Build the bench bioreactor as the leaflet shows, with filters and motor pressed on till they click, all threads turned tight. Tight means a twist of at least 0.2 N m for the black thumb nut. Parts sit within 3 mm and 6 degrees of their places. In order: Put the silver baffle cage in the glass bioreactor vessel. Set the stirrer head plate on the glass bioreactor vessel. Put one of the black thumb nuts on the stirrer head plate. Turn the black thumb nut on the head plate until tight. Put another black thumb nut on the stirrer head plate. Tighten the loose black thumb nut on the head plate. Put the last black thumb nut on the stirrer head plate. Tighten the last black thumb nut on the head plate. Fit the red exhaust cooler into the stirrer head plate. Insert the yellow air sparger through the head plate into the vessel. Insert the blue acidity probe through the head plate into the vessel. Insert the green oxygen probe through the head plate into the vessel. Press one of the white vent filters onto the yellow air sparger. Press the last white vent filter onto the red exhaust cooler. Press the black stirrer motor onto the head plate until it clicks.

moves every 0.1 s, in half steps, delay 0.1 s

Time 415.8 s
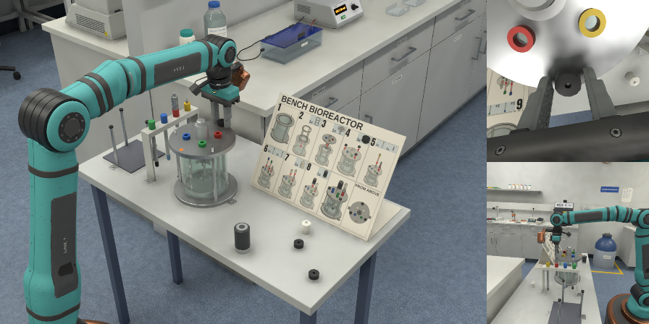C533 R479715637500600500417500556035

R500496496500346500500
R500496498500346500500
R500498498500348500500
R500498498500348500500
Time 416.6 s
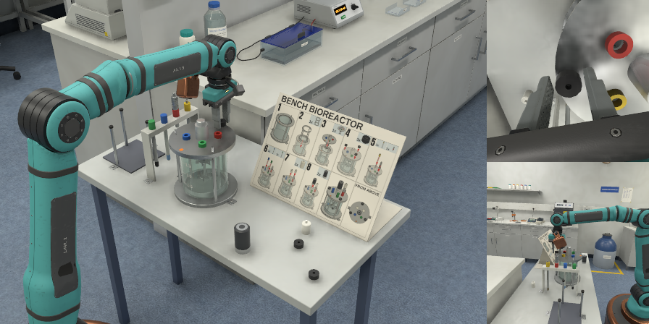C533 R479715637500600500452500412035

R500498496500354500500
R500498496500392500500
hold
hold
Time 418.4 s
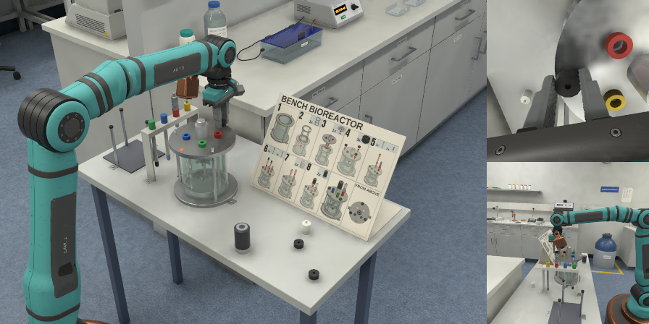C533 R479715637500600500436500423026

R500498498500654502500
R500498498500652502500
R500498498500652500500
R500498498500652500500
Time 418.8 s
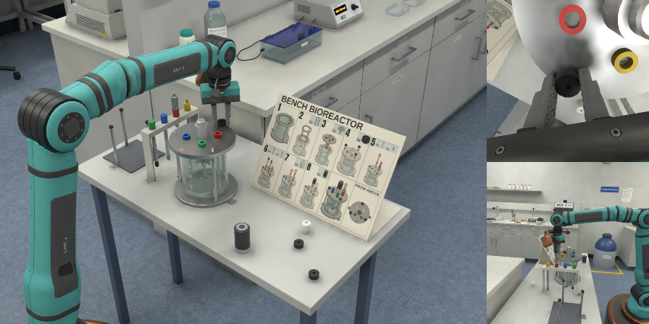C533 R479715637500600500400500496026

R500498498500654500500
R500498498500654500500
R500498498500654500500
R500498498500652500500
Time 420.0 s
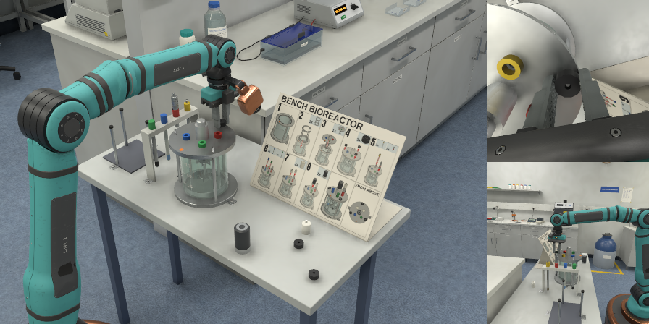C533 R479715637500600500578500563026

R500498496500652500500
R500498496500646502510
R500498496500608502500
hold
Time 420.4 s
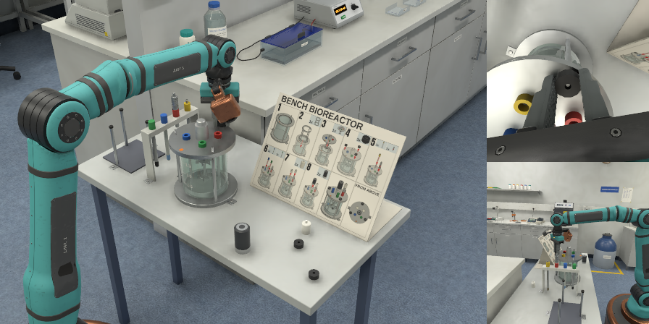C533 R479715637500600500599500486026

R500496498500524500500
R500496498500498500500
R500496498500454500500
R500498498500408500500
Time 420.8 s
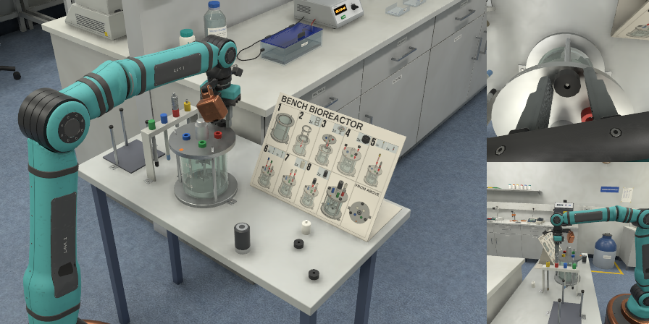C533 R479715637500600500592500460036

R500498498502372500500
R500498498502356500500
R498496496502350498500
R498496496502348498500
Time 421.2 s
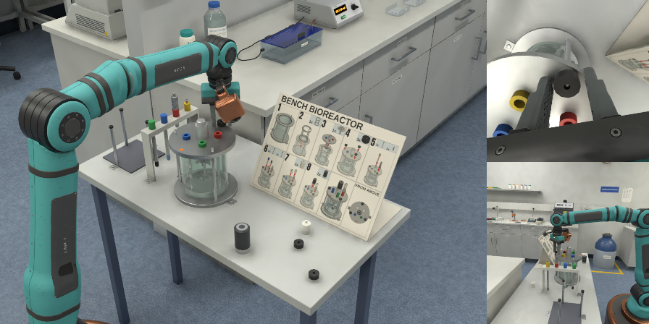C533 R479716637499600500599501516036

R498496498502346498500
R500498498500346498500
R500498498500346500500
R500498496500348500500
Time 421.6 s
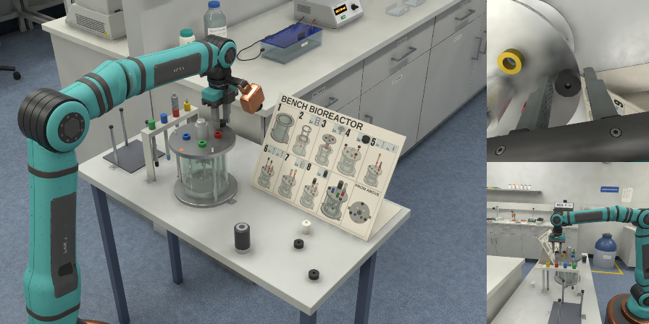C533 R479715637500600500555500584036

R500496496502348500500
R500496496502348500500
R500496498502348500500
R500498498502348500500
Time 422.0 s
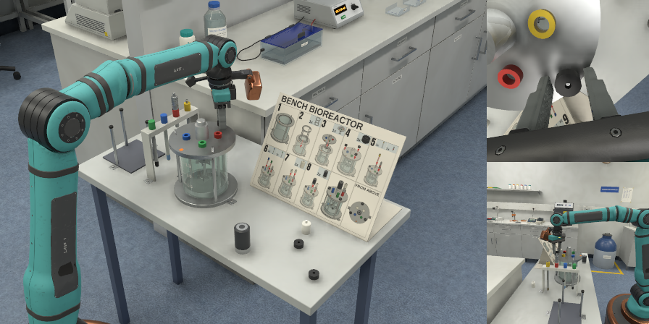C533 R479715637500600500475500597036

R500498498502348500500
R500498498502346500500
R500496496502346500500
R500498498500346500500
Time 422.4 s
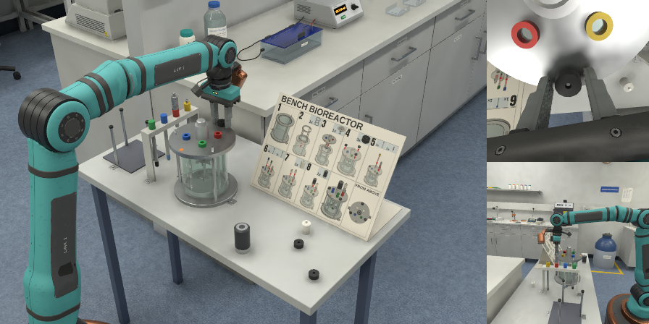C533 R479716637500600500412500547036

R500498498500348500500
R500498498500348500500
R498496498502348500500
R498496496502348500500
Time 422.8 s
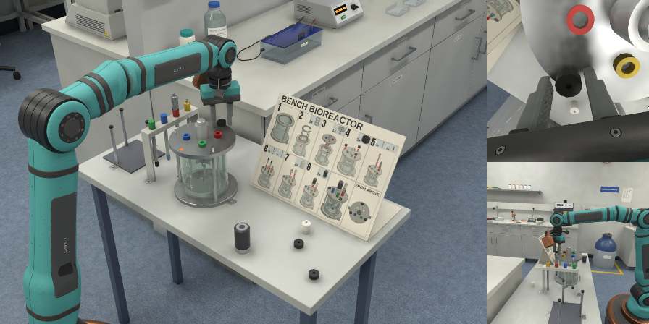C533 R479716637500600500406500466036

R500496496500348500500
R500498496500348500500
R500498498500346500500
R500498498500354500500
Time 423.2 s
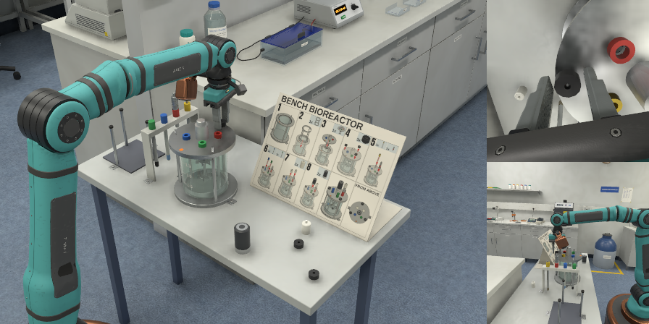C533 R479715637500600500461500408036

R500496498500392500500
hold
hold
R498498498500494500465
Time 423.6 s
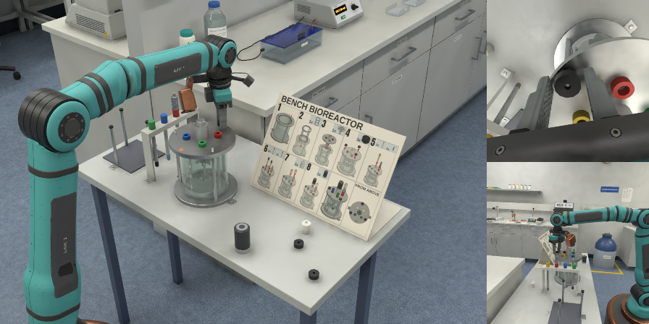C533 R479715637499600500525500403036

hold
hold
hold
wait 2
R500498496500546500500
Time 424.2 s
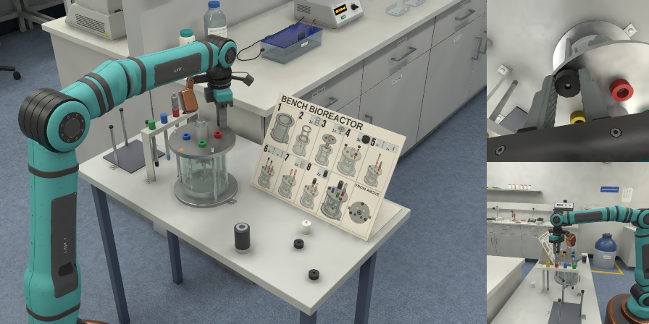C533 R479715637499600500528500404025

R500498496500592500500
R500498496500632500500
R500498496500646500500
R500498498500650500500
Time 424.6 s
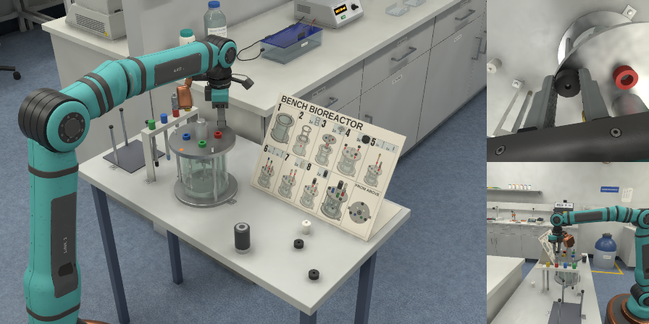C533 R479715637500600500492500400025

R498498498500652500500
R498498498500654500500
R500498498500654500500
R500498498500654502500
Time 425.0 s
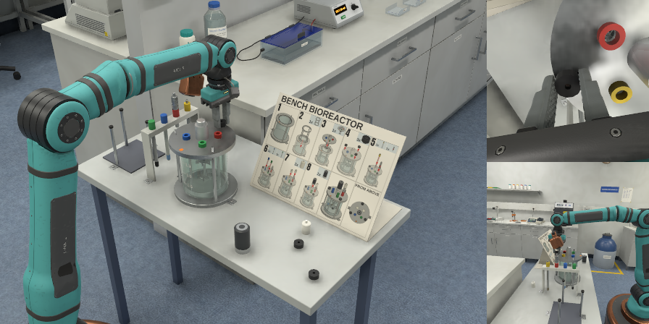C533 R479715637500600501421500438025

R500498498500652502500
R500498498500652502500
R500498498500652502500
R500498498500652502500
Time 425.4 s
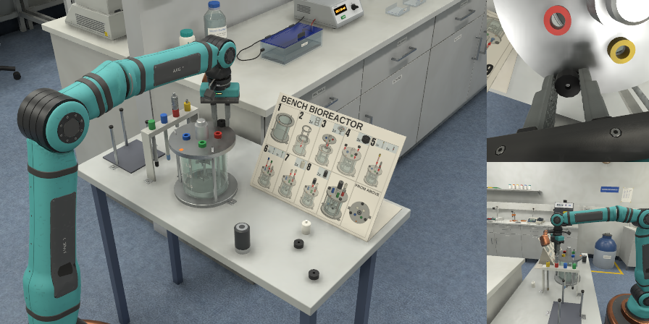C533 R479716637500600501401500517025

R500498498500654502500
R500498498500654502500
R500498498500654500500
R500498498500652500500
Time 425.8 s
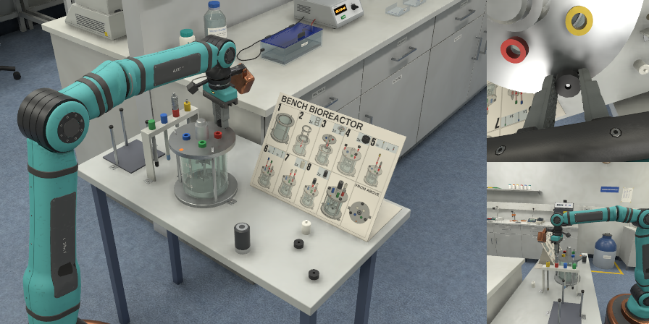C533 R479716637500600500446500584025

R500498498500652500500
R502498498500652500500
R502498498500654502500
R502498496500654502500
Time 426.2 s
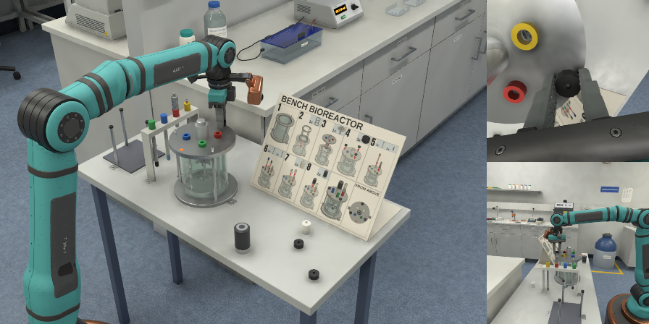C533 R479716637500600500526500597025

R502498496500654500500
R500498496500652500500
R500498496498652500500
R500498496498652500500
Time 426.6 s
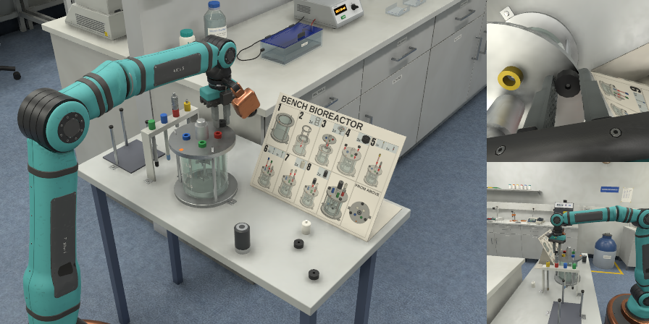C533 R479716637500600501589500546025

R500498496498646500510
R500498496498608502500
hold
hold
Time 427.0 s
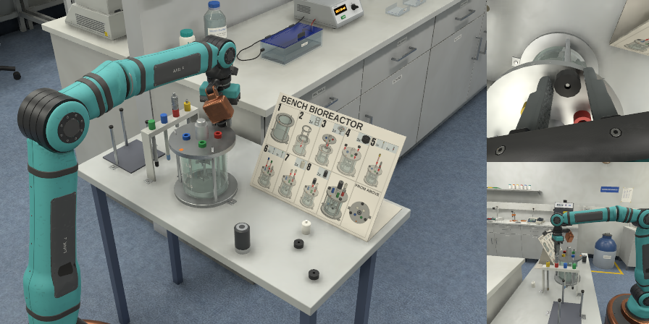C533 R479716637500600500595500470035

R500498498500498500500
R500498498500456500500
R500496498502408500500
R500496498502372500500
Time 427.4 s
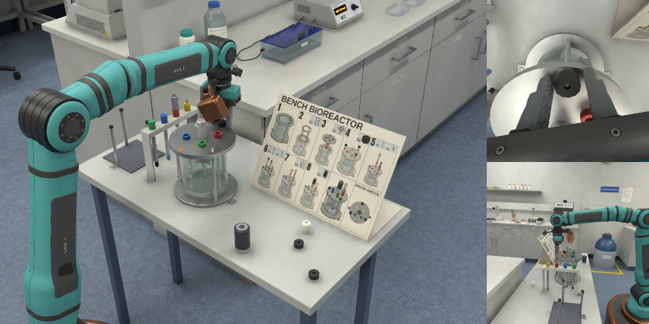C533 R479716637500600500594500465035

R500496496502354498500
R498498496502350498500
R498498496500348498500
R498498498500348498500
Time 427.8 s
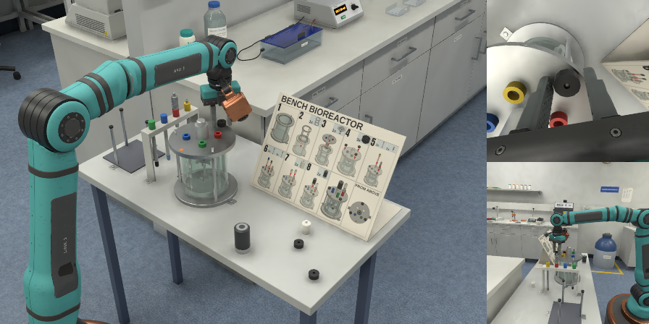C533 R479716637500600501594500535035

R500496498500346500500
R500496498502346500500
R500496496502346500500
R500498496502348500500
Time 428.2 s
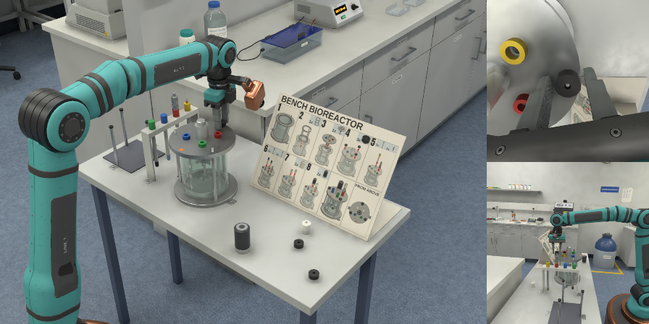C533 R479716637500600500537500593035

R500498496502348500500
R500498498502348500500
R500498498502348500500
R500496498502348500500
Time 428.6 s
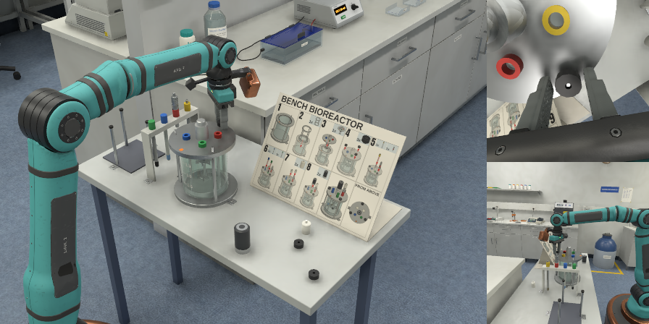C533 R479716637499600500456500590035

R500496498502348498500
R500496498502346500500
R500498496500346500500
R500498496500346500500
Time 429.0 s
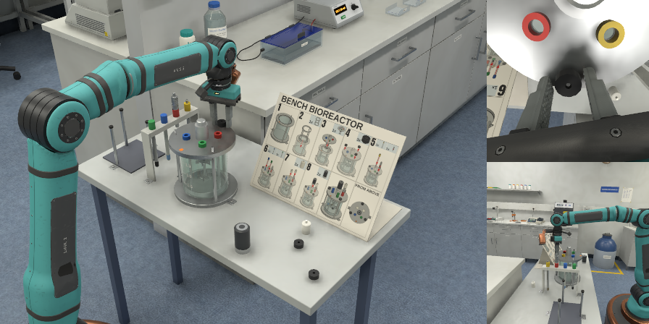C533 R479716637500600501404500528035

R500498498500348500500
R498496498500348500500
R498496498500348500500
R500498498500348500500
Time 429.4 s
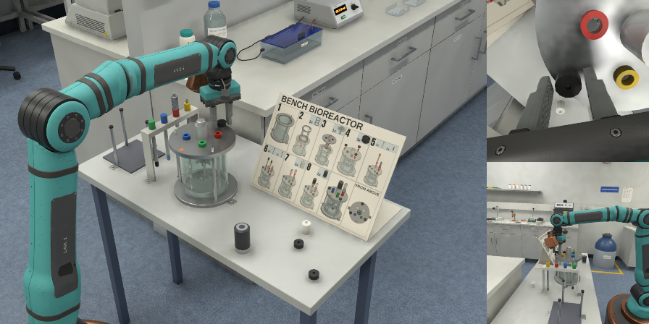C533 R479716637500600500415500448035

R500498498502348500500
R500498498500348500500
R500496496500354500500
R500496496500392500500
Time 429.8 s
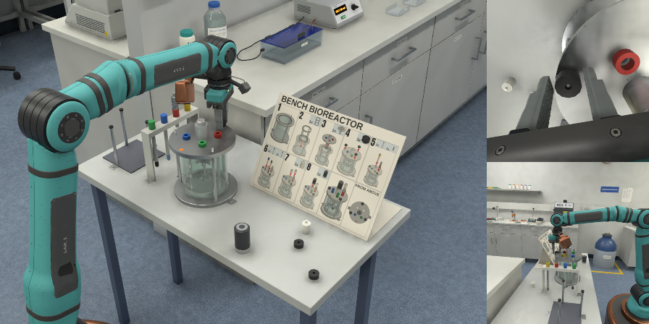C533 R479716637500600501481501402035

R500496498500438500500
R500498498
R498498498500494500465
hold
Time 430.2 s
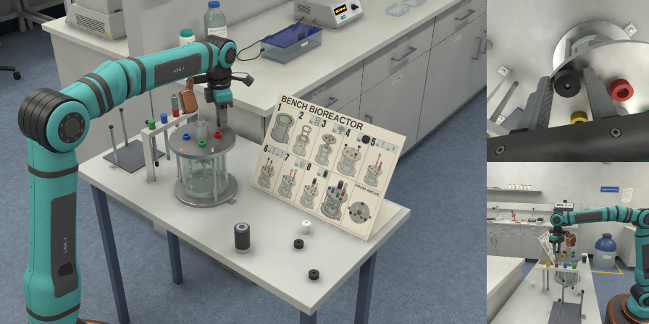C533 R479716637500600500528500404035

hold
hold
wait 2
R500498496500542500500
R500498496500584500500
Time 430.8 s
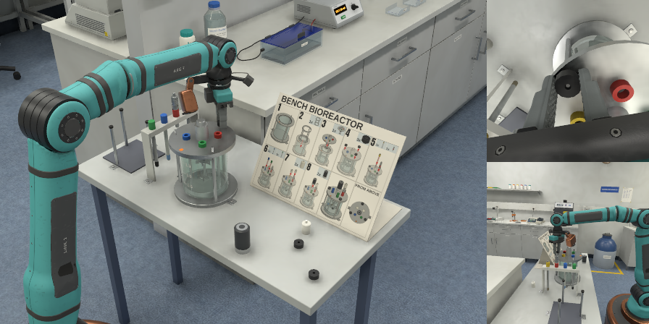C533 R479716637500600500528500404025

R500498496500620500500
R500498496500632500500
R500498496500636500500
R500498498500636500500
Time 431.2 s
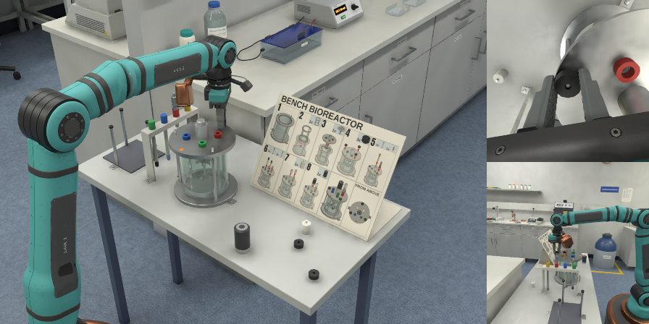C533 R479716637500600500477500403025

R500498498500638500500
R500498498500638500500
R500498498500638502500
R500498498500638502500
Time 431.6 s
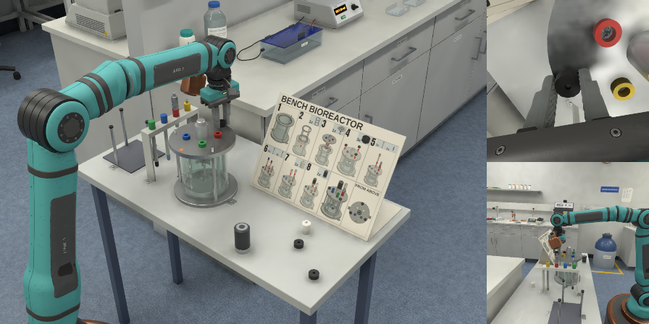C533 R479716637500600500417500444025

R500498498500638502500
R500498498500638502500
R500498498500638500500
R500498498500638500500
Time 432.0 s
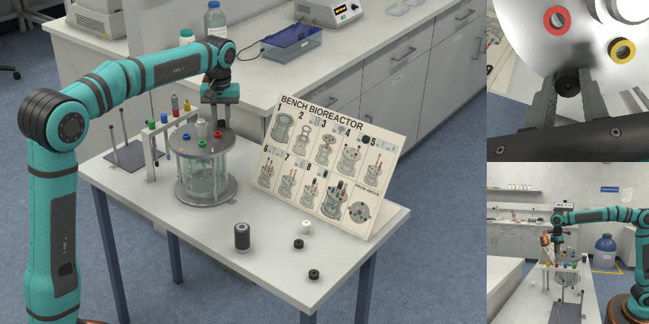C533 R479716637500600500401500516025

R500498498500638500500
R500498498500638500500
R500498498500638500500
R500498498500636500500
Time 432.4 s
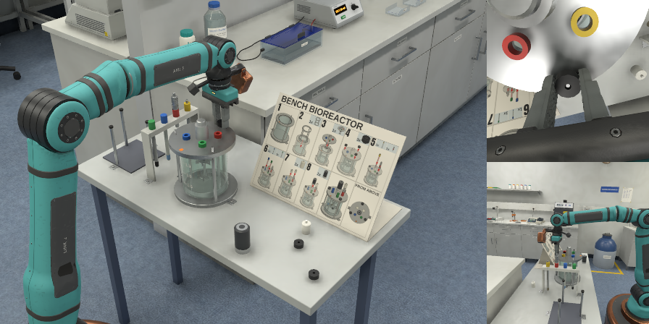C533 R479716637500600500439500579025

R500498498500620500500
R502498498500600500500
R502498498500586500500
R502498498500578500500
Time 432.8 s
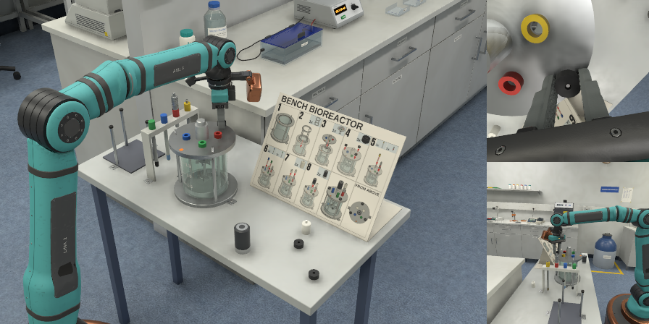C533 R479716637500600500502500600025

R502498496500576500500
R502498496500576500500
R500496496500576500500
R500496496500576500500
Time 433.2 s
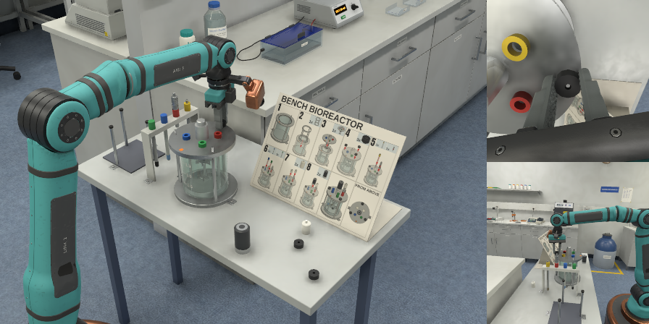C533 R479716637500600500543500590025

R500496496500574500500
R500496496500574500500
R500496496500574500500
R500496496500576500500
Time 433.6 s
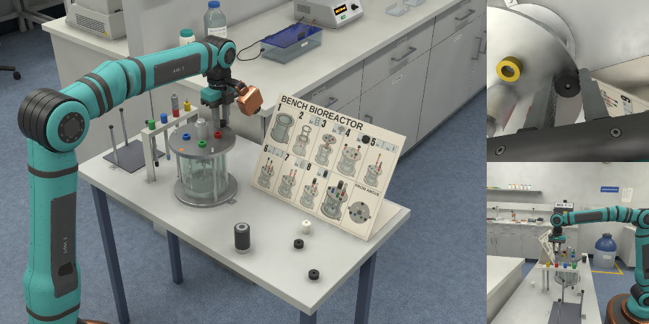C533 R479716637500600500575500566025

R500496496500578500500
R500496498500490500500
hold
hold
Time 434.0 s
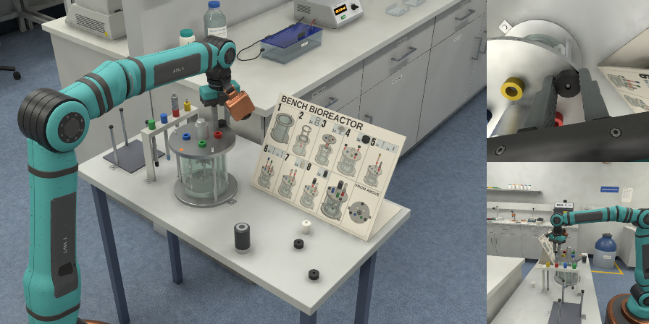C533 R479716637500600500593500536025

hold
hold
R500498496500518500500
R500498496500536500511
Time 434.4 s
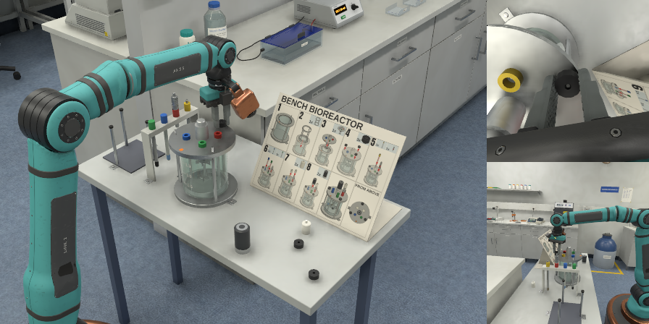C533 R479716637500600500585500552024

R500498496500540500500
hold
hold
hold
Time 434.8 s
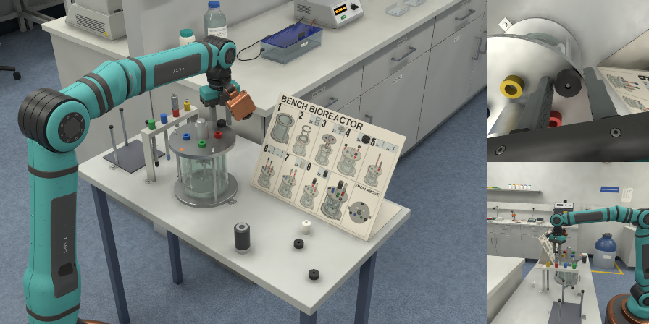C533 R479716637500600500593500538035

hold
hold
R498478498
R500462496
R508452483502494500500
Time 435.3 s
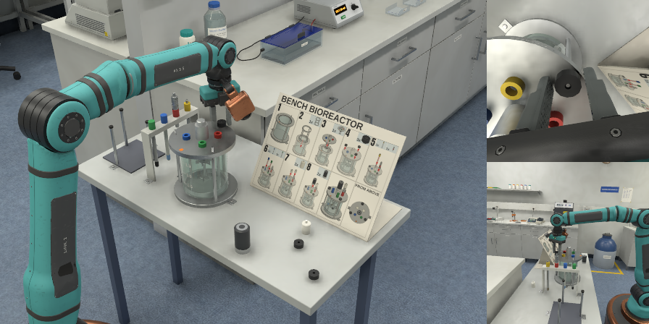C533 R479716637500600500593500536035

R520456464502488500511
R539474433500476500500
R554494406500466500500
R566512384500456500500
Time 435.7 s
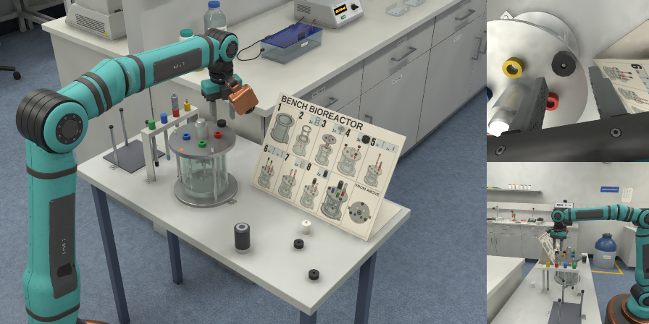C533 R482709633500600501591500541046

R573522373500448498500
R575530371500442498500
R576534369500438498500
R574538369500436498500
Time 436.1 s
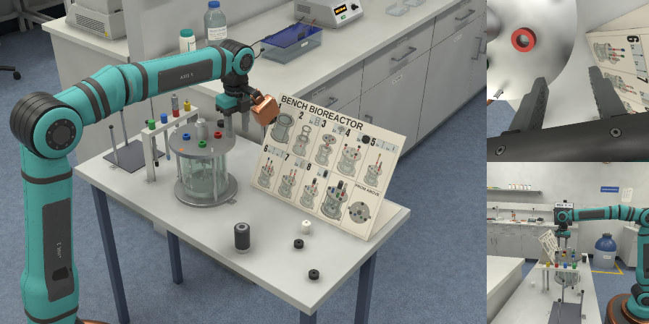C533 R493712615500600501577500563046

R576540369500434498500
R574542369500432498500
R575544371500430498500
R575546371498430498500
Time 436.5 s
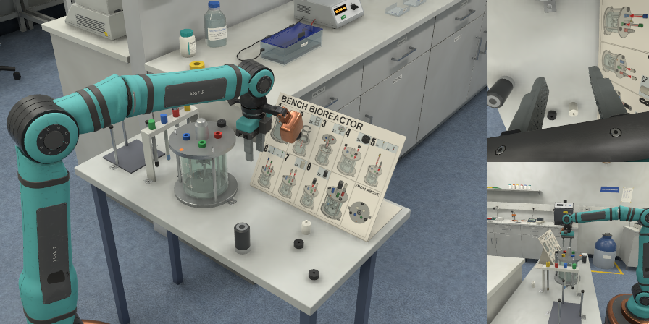C533 R505719595500600501551499586046

R573550373498432498500
R573556375498434498500
R571562378500436498500
R570570382500440498500
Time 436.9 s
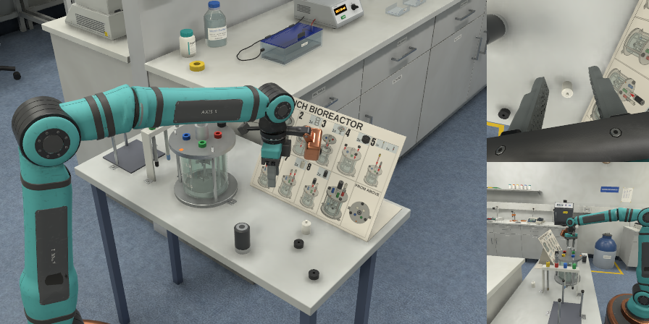C533 R517727575500600501515499599046

R564580388500444498500
R554590406500450498500
R542594427500458500500
R525584453498470500500
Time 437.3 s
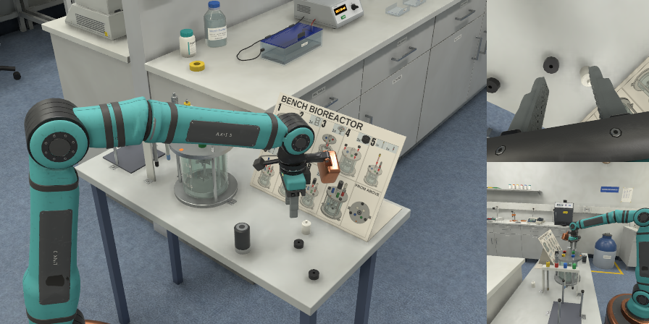C533 R528739558500600501484499599046

R512566477498482500500
R503538492
R500518498500496498500
hold
